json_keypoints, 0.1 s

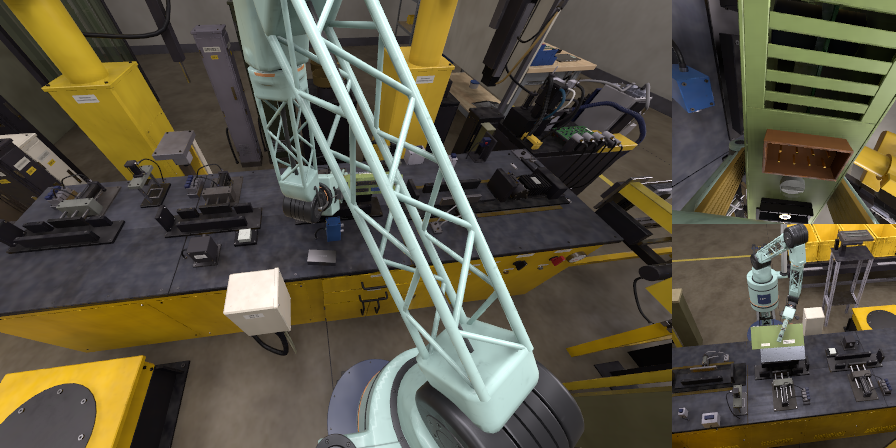R 746 90 274, 76 -42 -50, 55 0 83, 59. Camera 57 201 898, 62 -8 -78, -12 -99 0
{"arm": {"points": [655.7, 140.3, 334.5, 724.6, 89.9, 241.3, 768.3, 89.7, 307.6]}}

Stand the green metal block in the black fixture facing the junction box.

{"arm": {"points": [650.5, 195.5, 340.7, 726.1, 147.2, 253.7, 762.6, 147.8, 313.0]}}
